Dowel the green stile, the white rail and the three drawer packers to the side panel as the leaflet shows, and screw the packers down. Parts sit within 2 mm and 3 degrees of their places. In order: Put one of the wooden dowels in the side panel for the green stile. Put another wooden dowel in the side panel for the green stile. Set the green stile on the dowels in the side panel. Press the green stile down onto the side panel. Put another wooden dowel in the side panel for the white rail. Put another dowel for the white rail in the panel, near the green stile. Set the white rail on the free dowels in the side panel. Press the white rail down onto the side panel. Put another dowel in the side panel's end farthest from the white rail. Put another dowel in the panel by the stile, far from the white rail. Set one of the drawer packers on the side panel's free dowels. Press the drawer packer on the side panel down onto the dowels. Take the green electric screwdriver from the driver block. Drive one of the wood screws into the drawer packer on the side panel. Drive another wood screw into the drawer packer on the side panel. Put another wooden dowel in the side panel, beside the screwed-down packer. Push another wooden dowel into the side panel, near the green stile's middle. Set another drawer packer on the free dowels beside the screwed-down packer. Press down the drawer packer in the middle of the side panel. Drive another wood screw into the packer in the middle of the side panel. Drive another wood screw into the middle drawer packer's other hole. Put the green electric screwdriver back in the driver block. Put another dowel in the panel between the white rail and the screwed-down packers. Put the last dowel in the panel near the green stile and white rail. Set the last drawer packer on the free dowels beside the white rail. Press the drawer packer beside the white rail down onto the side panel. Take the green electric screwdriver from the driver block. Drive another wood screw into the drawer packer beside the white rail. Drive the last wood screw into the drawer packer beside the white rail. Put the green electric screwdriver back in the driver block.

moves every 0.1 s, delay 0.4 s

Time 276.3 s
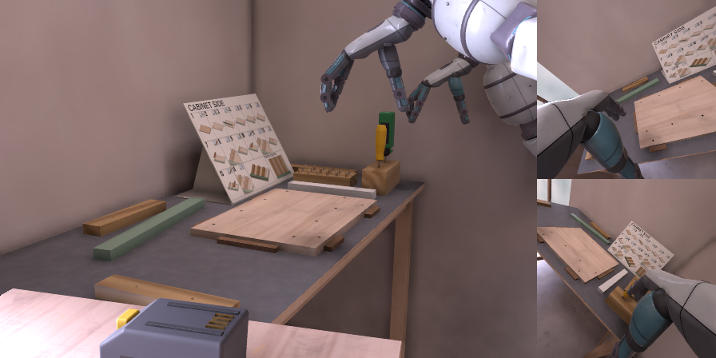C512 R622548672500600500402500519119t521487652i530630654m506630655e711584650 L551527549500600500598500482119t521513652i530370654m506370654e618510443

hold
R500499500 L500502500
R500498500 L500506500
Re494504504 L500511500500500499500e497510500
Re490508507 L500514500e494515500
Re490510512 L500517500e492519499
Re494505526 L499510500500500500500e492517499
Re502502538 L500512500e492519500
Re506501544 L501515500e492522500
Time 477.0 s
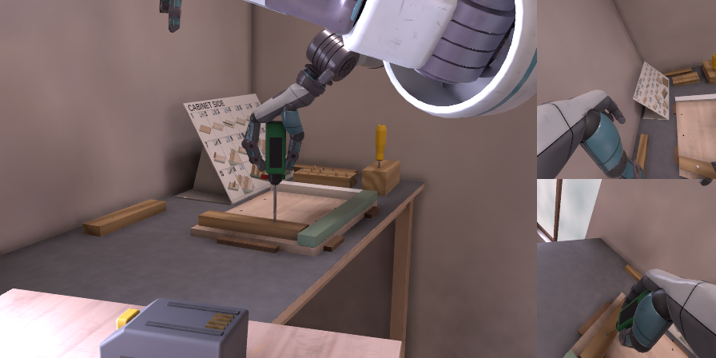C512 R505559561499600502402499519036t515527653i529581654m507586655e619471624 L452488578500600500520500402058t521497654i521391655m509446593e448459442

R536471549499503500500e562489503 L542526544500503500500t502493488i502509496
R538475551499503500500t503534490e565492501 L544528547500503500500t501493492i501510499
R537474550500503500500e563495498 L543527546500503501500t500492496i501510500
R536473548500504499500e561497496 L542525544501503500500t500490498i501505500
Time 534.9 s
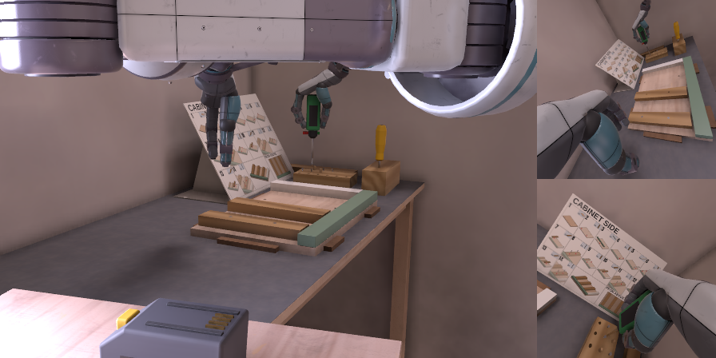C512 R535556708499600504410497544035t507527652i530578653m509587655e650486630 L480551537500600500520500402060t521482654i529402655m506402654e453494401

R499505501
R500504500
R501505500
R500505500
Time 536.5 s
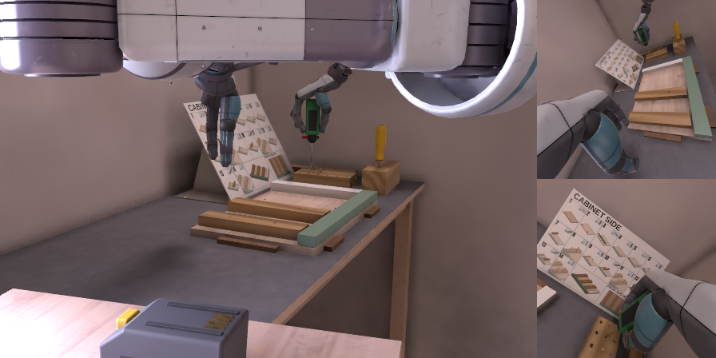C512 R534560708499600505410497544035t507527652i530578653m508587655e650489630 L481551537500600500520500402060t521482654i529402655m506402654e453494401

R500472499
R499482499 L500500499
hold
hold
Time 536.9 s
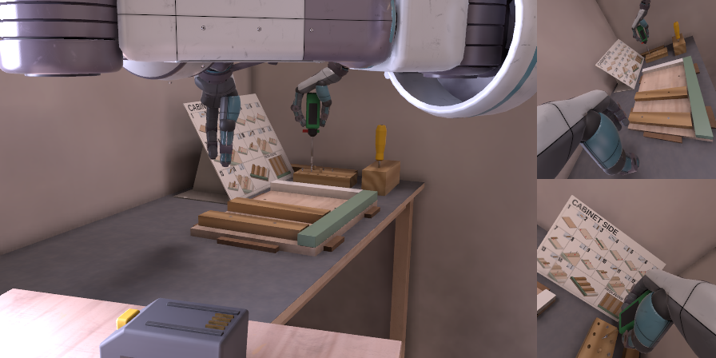C512 R535553709499600504410497544035t508527652i530578653m508587655e650487630 L480551537500600500520500402060t521482654i529402655m506402654e453494401

hold
hold
hold
R499488495
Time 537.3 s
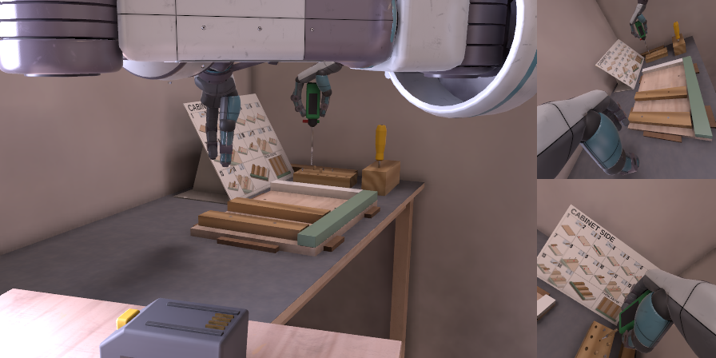C512 R534548708499600504410497544035t508527652i530578653m508587655e650483630 L480551537500600500520500402060t521482654i529402655m506402654e453494400

R496479487
R488480469e507481498
R481490450e509480497
R478497440e508481497
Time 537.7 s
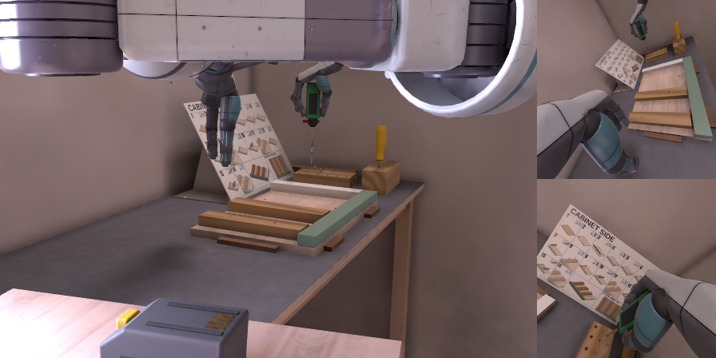C512 R534547708499600504410497544035t508527652i530578653m508587655e650483630 L481550537500600500520500402060t521482654i529402655m506402654e453494400

R478498439499500500500e504482497
R477499439e499483497
R477498440e494483497
R478500440e492485497
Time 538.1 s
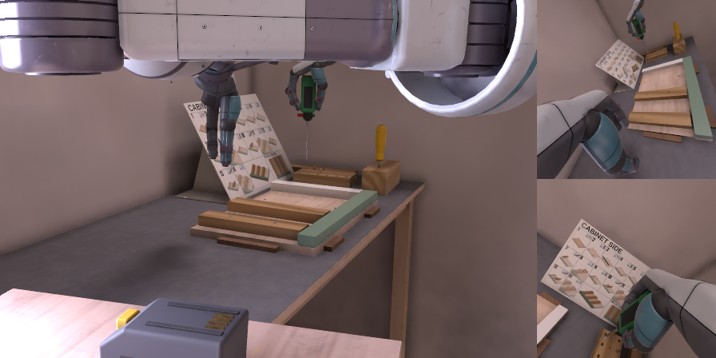C512 R529541694499600505410497544035t508527652i530578653m508587655e653476629 L481551537500600500520500402060t521482654i529402655m506402654e453494400

R477498440e490486497
R477500439e483486497
R477500440
R477496441
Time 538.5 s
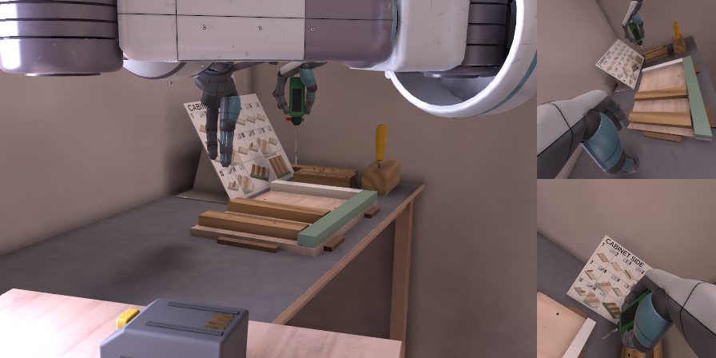C512 R519542668499600504410497544035t508527652i530578653m508587655e654469628 L480551537500600500520500402060t521482654i529402655m506402654e453494400

R478498440e476489496
R478499440e472488495
R477499440e469489494
R477500440e468492494
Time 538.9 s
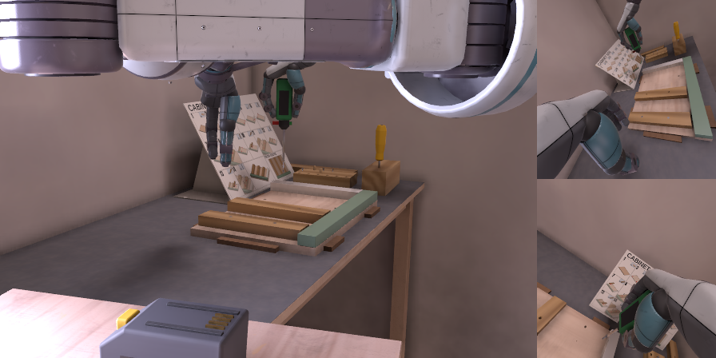C512 R510541643498600504410497544035t508527652i530578653m508587655e648463626 L480550537500600500520500402060t521482654i529402655m506402654e453494400

R478500443e467493493
R483506456e472498495
R490513471e479503497
R496513487e488504499
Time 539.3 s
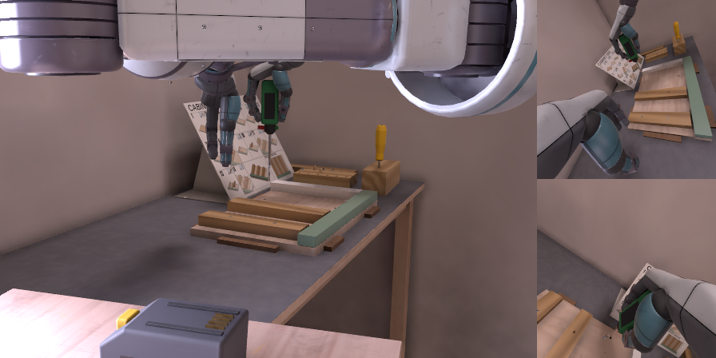C512 R500541618498600504410497544035t508527652i530578653m508587655e637459625 L481551537500600500520500402060t521482654i529402655m506402654e453494401

R500513496
R500505500
hold
hold
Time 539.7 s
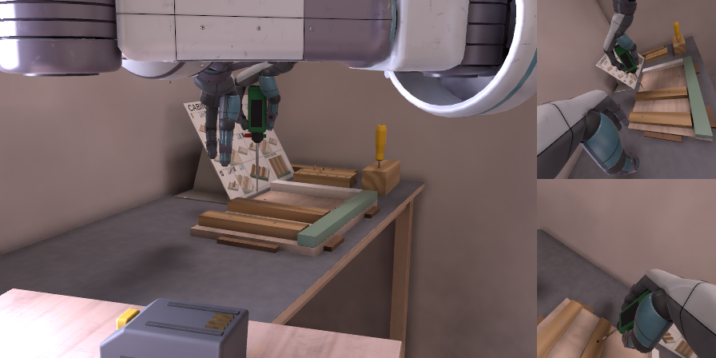C512 R494545602498600504410497544035t508527652i530578654m508587655e626458622 L480550537500600500520500402060t521482654i529402655m506402654e453494400

hold
R500503500
R500507501500500499500
R501508501
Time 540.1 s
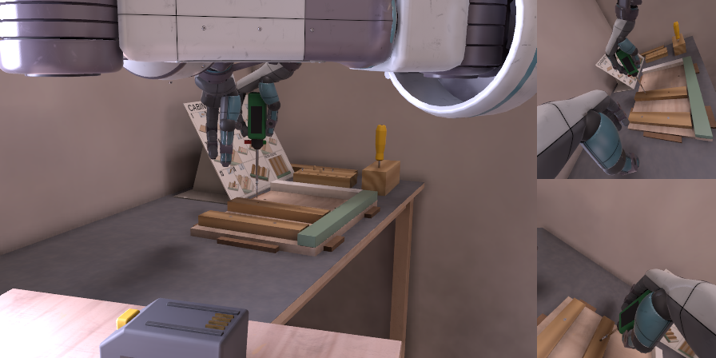C512 R494547602498600503410497544035t508527652i530578654m508587655e625460623 L481550537500600500520500402060t521482654i529402655m506402654e453494401

R500505501
R500504500
R500504499
hold
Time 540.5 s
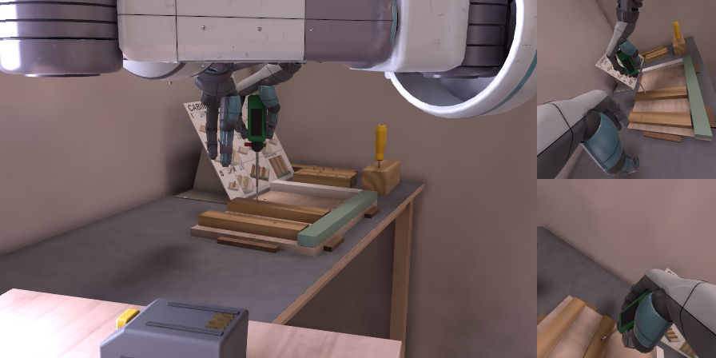C512 R494549602499600503410498544035t508527652i530578654m508587655e624461623 L481551537500600500520500402060t521482654i529402655m506402654e453494400

Rt507534491
hold
hold
hold
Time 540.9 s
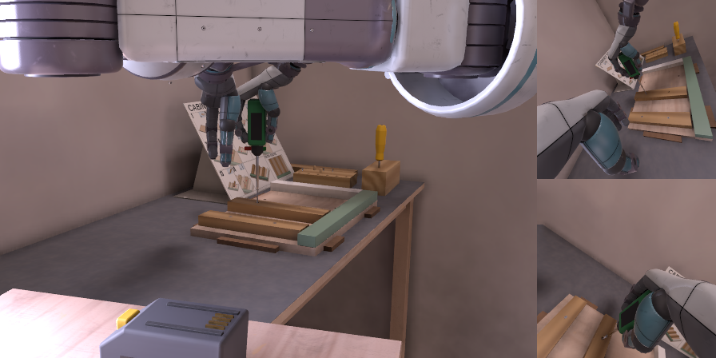C512 R494551602499600503410498544035t508527652i530578654m508587655e624462623 L480551537500600500520500402060t521482654i529402655m506402654e453494400

hold
R500499501
hold
hold
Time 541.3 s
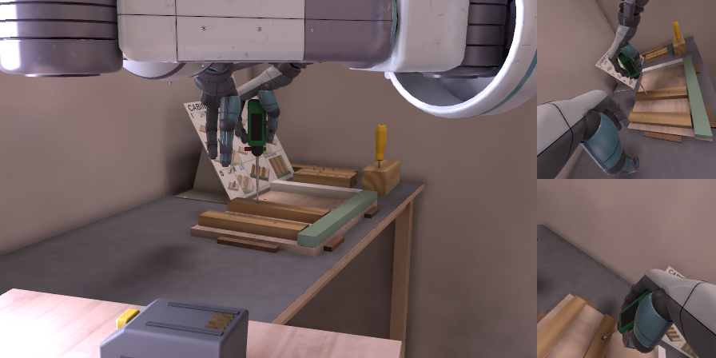C512 R494551602499600503410498544035t507527652i530578653m508587655e624462623 L480551537500600500520500402060t521482654i529402655m506402654e453494400

hold
R501505500
R501511500
R500516500e496507501
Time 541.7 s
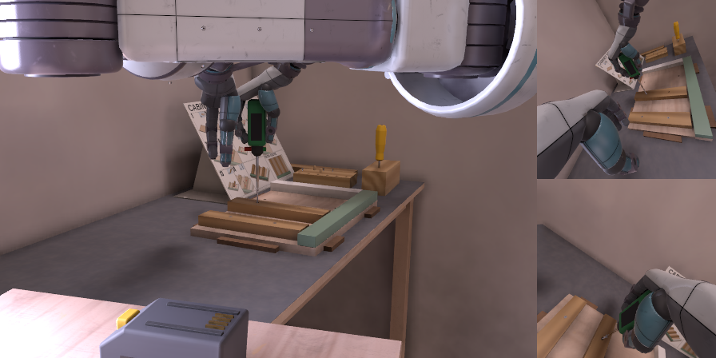C512 R494552602499600503410498544035t507527652i530578653m508587655e624462623 L480551537500600500520500402060t521482654i529402655m506402654e453494400

R500515500e496508501
R500513499e497507501
R500510500e498506501
R501511500e498506501
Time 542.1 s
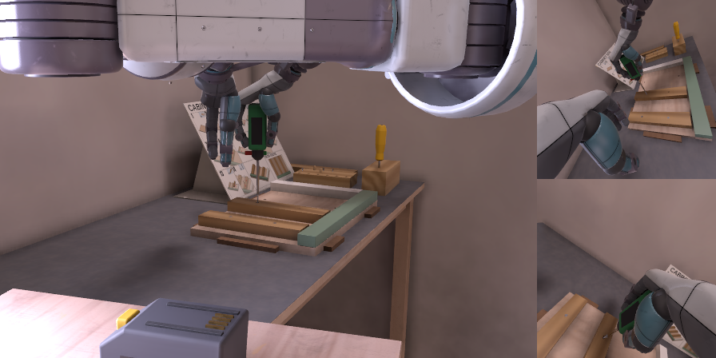C512 R494555602499600503410498544035t507527652i530578653m508587655e623464624 L481551537500600500520500402060t521482654i529402655m506402654e453494400

Re499505501
Rt519535491m498485495
R501511502
hold
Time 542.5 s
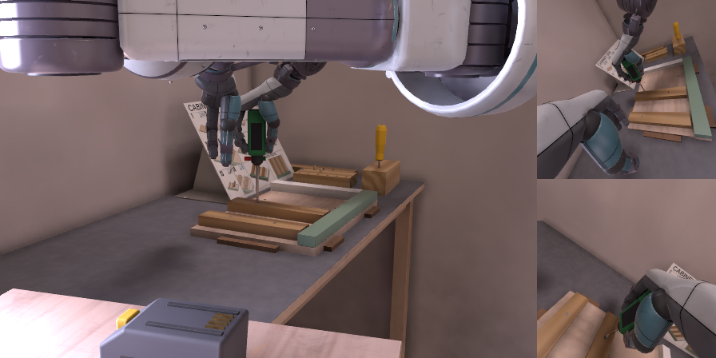C512 R494558602498600504410497544035t505528651i530578653m508587655e622466624 L481550536500600500520500402060t521482654i529402655m506402654e453494400

R501511501
hold
R500512502
hold
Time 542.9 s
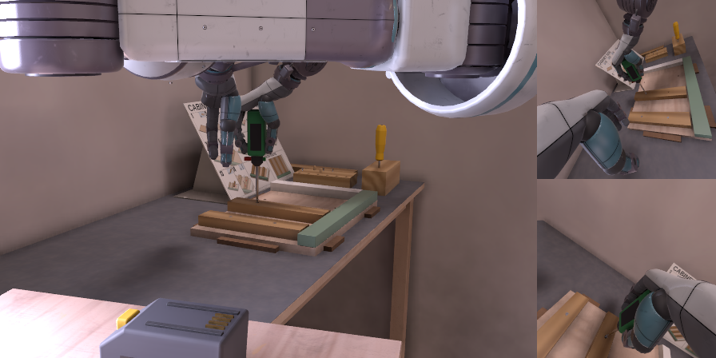C512 R494558602499600504410497543036t510527652i530579653m507587654e622466624 L481551536500600500520500402060t521482654i529402655m506402654e453494400

hold
R501512502
hold
hold
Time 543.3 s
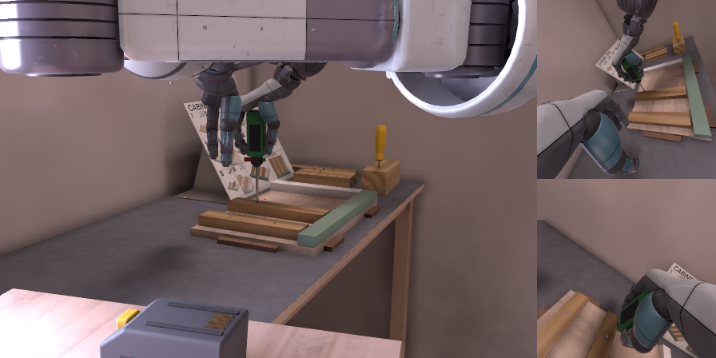C512 R494558601499600504410497543036t512527652i530580654m507587654e622466624 L481550536500600500520500402060t521482654i529402655m506402654e453494400

R501512502
hold
hold
R500512501
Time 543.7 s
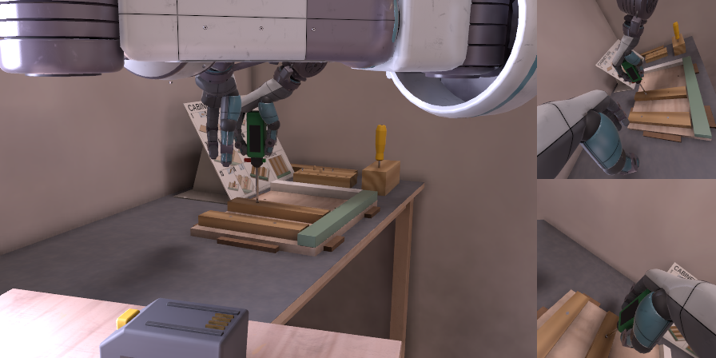C512 R494559601499600504410497543036t512527652i530580654m507587654e622466624 L481550536500600500520500402060t521482654i529402655m506402654e453494400

hold
R501512502
hold
R501512502
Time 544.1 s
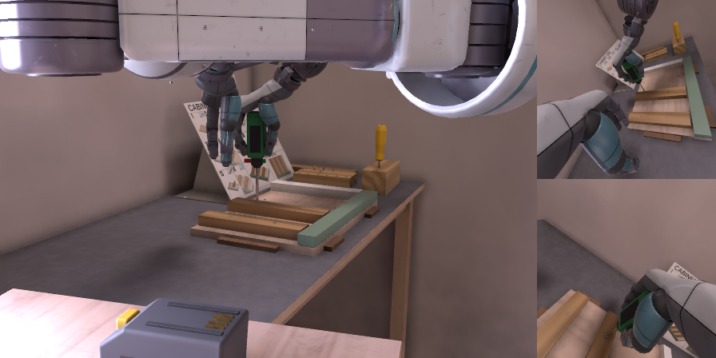C512 R494559602499600504410497543036t512527652i530580654m507587654e622467624 L481550536500600500520500402060t521482654i529402655m506402654e453494400

hold
R501512501
R501512502
R501512502
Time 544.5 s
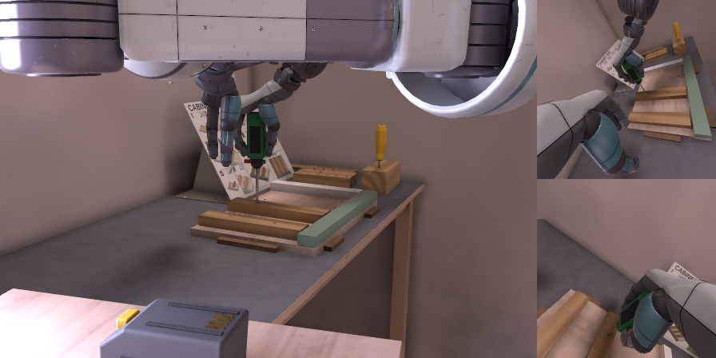C512 R494559602499600504410497543036t511527652i530580654m507587654e622467624 L481550536500600500520500402060t521482654i529402655m506402654e453494400

hold
R501513502
hold
hold
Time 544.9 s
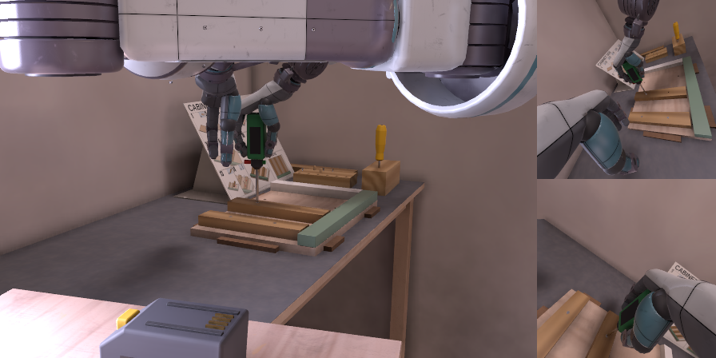C512 R494560602499600504410497543036t511527652i530580654m507587654e622467624 L481550536500600500520500402060t521482654i529402655m506402654e453494400

R500513501
hold
R501513502
hold
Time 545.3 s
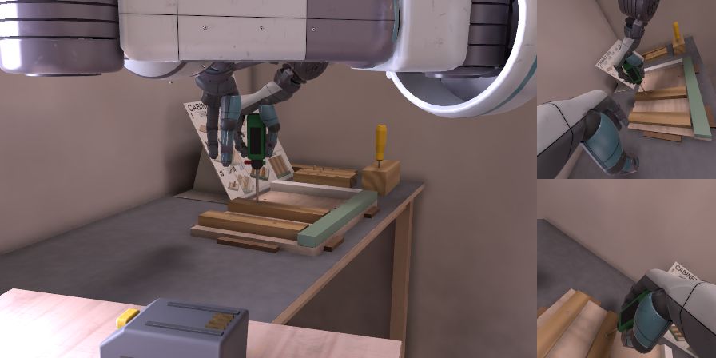C512 R494560602499600504410497543036t511527652i530580654m507587654e622467624 L481550536500600500520500402060t521482654i529402655m506402654e453494400

hold
hold
hold
hold
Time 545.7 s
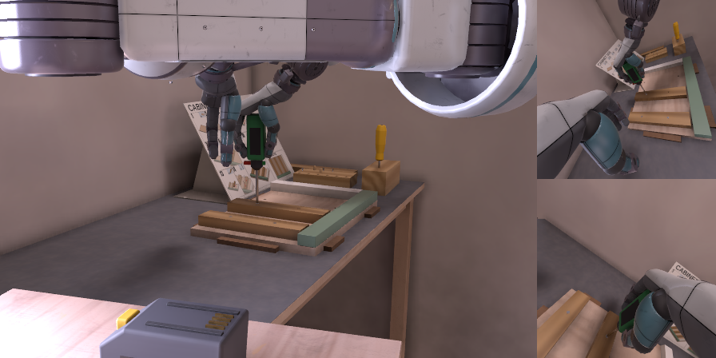C512 R494560602499600504410497543036t510528652i530580654m507587654e622468624 L481550536500600500520500402060t521482654i529402655m506402654e453494400

R501512501
hold
hold
hold
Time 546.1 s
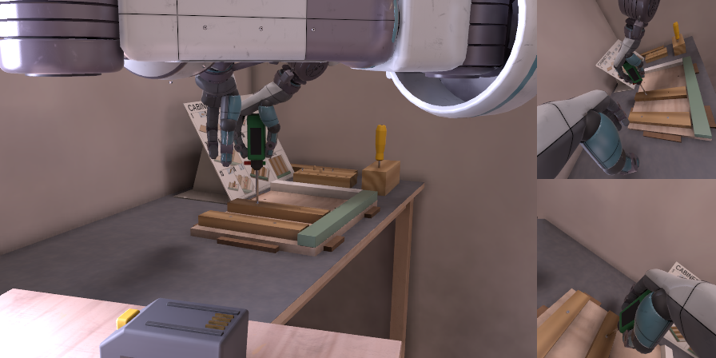C512 R494560602499600504409497542035t508528651i530579653m507588654e622468624 L481550536500600500520500402060t521482654i529402655m506402654e453494400

R501507502
R501502502
R500497501e502497500
R500493501e502493499
R500485500t510535490m499487496e502490498
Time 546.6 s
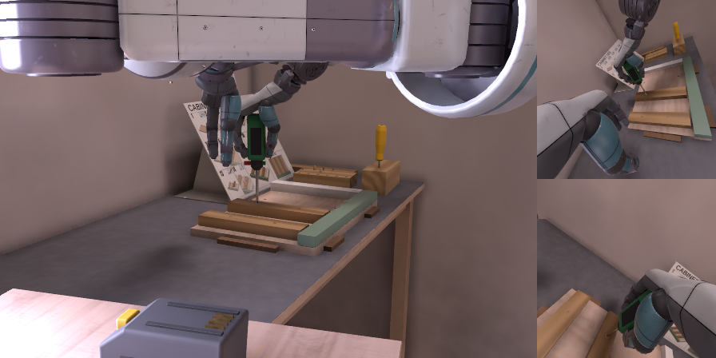C512 R494560601499600504409497542035t507528651i530579653m507588654e622468624 L481550536500600500520500402060t521482654i529402655m506402654e453494400

R501477503t506536490e506487498
R507477522e516487500
R515483544t504535490m501488496e528494504
R520492560e534500506
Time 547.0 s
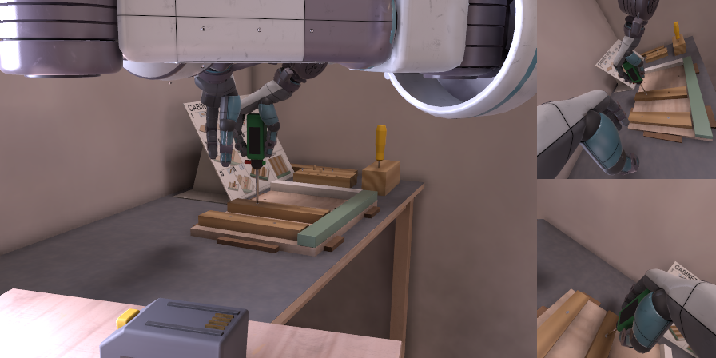C512 R494559602499600503410498543036t515527652i530581654m506586654e622467624 L480550537500600500520500402060t521482654i529402655m506402654e453494400

R520496564500500501500t503535490i500479493e532505506
R520500565e529506505
R521502563e526510505
R520499563e523510504
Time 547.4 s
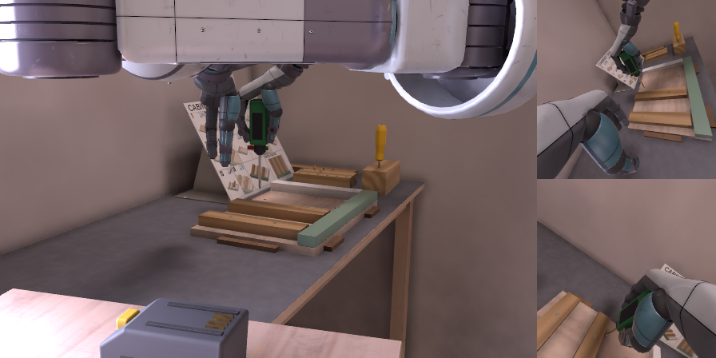C512 R496551610499600504410498544036t515527652i530581654m506586655e629462624 L480550536500600500520500402060t521482654i529402655m506402654e453494400

R520500563501501501500t504534490i499480493m500486495e519509503
R520498565e515510503
R521500564e512515504
R520501564e508518504
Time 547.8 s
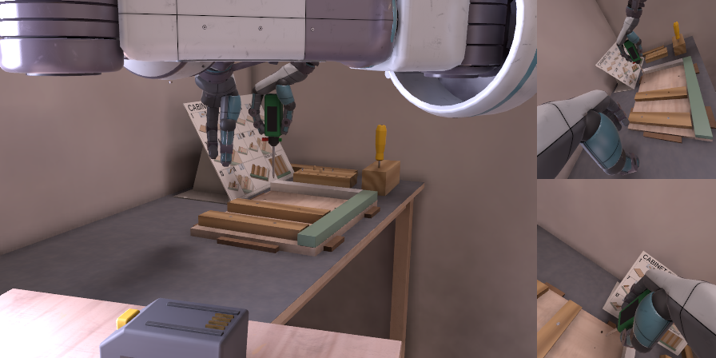C512 R505550638498600504410497544036t512528652i530580654m507587655e641465627 L481550537500600500520500402060t521482654i529402655m506402654e453494400

R519498564e504515503
R519497564502500501500e501517503
R521501563t505533491e496520504
R520500564e491520503
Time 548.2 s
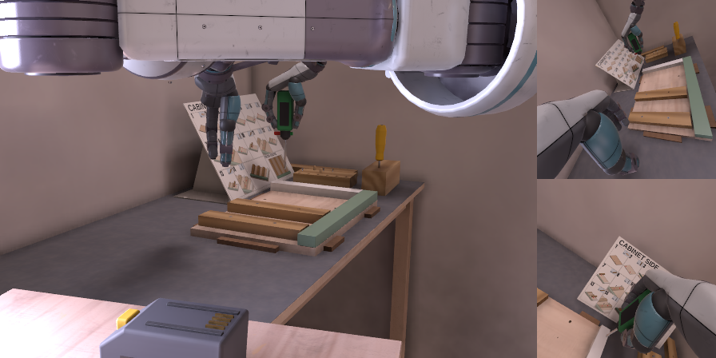C512 R513551664498600504410497544036t511528652i530580654m507587655e648470628 L481551537500600500520500402060t521482654i529402655m506402654e453494400

R519502560e487521502
R514509544e486519502
R508514526e490515501
R503514510t505533491e495510501
